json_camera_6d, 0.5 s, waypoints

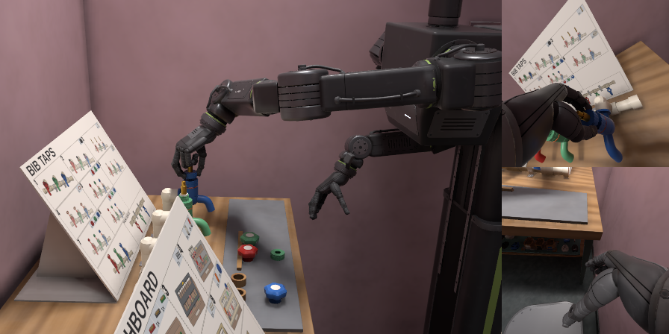R 216 128 1453, 6 97 -23, -89 16 43, 81, tips 13 -10 103, 18 89 104, 3 90 105, -11 90 102, -24 88 86. L -145 13 1256, -2 94 33, 93 -10 36, 24, tips 12 -20 104, 20 -56 105, 5 -56 105, -8 -33 54, -18 -33 49. Camera 570, 3 -94 -33
{"right": {"position": [0.216, 0.128, 1.453], "rotation": [-0.455, -0.174, -0.873, -0.888, 0.156, 0.432], "gripper": 0.081, "thumb": [0.013, -0.010, 0.103], "index": [0.018, 0.089, 0.104], "middle": [0.003, 0.090, 0.105], "ring": [-0.011, 0.090, 0.102], "little": [-0.024, 0.088, 0.086]}, "left": {"position": [-0.145, 0.013, 1.256], "rotation": [-0.372, -0.312, 0.874, 0.928, -0.102, 0.359], "gripper": 0.024, "thumb": [0.012, -0.020, 0.104], "index": [0.020, -0.056, 0.105], "middle": [0.005, -0.056, 0.105], "ring": [-0.008, -0.033, 0.054], "little": [-0.018, -0.033, 0.049]}}

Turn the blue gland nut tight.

{"right": {"position": [0.216, 0.128, 1.453], "rotation": [-0.454, -0.173, -0.874, -0.889, 0.155, 0.431], "gripper": 0.081, "thumb": [0.013, -0.010, 0.103], "index": [0.018, 0.089, 0.104], "middle": [0.003, 0.090, 0.105], "ring": [-0.011, 0.090, 0.102], "little": [-0.024, 0.088, 0.086]}, "left": {"position": [-0.145, 0.014, 1.254], "rotation": [0.035, -0.332, 0.943, 0.999, 0.037, -0.024], "gripper": 0.008, "thumb": [0.014, -0.039, 0.099], "index": [0.019, -0.048, 0.103], "middle": [0.005, -0.048, 0.101], "ring": [-0.008, -0.033, 0.051], "little": [-0.017, -0.033, 0.045]}}
